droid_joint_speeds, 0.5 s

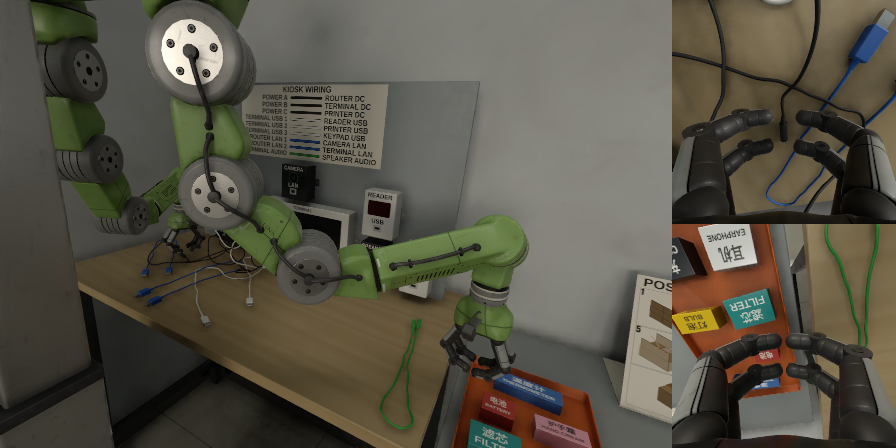R joints 57 6 29 71 134 131 -4, 339 -574 923, 5 0 -100, 17 99 0, 3, tips 19 -9 131, 18 10 130, -18 9 131, -18 -9 130. L joints 27 11 9 84 133 126 90, 467 407 882, 2 5 -100, -95 31 0, 21, tips 18 19 131, 18 -19 131, -18 -19 131, -18 19 130. Torso joints 823. Base. Camera -247 -581 1336, 85 46 -28, 49 -87 6

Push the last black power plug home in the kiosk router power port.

[0.00, 0.00, 0.00, 0.01, -0.02, 0.03, -0.02, 0.98, 0.000, 0.000, 0.000, 0.000, 0.000, 0.000, 0.000, 0.000, 0.000, 0.000, 0.000, 0.000, -0.01, 0.05, -0.12, -0.11, 0.15, -0.26, 0.26, 0.83, 0.000, 0.000, 0.000, 0.000, 0.000, 0.000, 0.000, 0.000, 0.000, 0.000, 0.000, 0.000, -0.005, 0.000, 0.000, 0.000]
